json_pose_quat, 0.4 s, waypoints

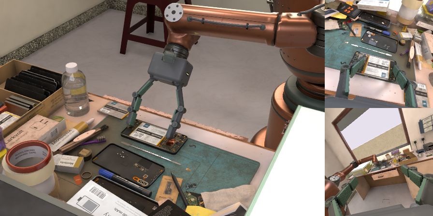R 572 -129 1072, 14 99 -7, 98 -15 -15, 138. L 649 626 789, 31 60 -74, 89 -45 1, 101. Camera 580 1456 1419, 4 -82 -57, -100 -4 -1
{"right": {"position": [0.572, -0.129, 1.072], "rotation": [0.486, -0.587, -0.437, -0.478], "gripper": 0.138}, "left": {"position": [0.649, 0.626, 0.789], "rotation": [0.186, -0.795, -0.488, -0.308], "gripper": 0.101}}

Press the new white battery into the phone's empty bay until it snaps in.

{"left": {"position": [0.649, 0.626, 0.795], "rotation": [0.184, -0.795, -0.489, -0.309], "gripper": 0.100}}
